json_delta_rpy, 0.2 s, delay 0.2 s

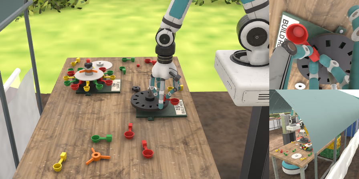R 369 -62 87, 0 0 -100, 87 -50 0, 18, tips 0 -17 145, 89 -29 145, 11 14 145, -11 14 145, -89 -29 145. Base. Camera 491 1125 722, 0 -89 -46, -100 1 -1

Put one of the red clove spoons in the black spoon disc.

{"arm": {"position": {"x": 0.6, "y": 0.6, "z": -8.0}, "grip": 0.02}}
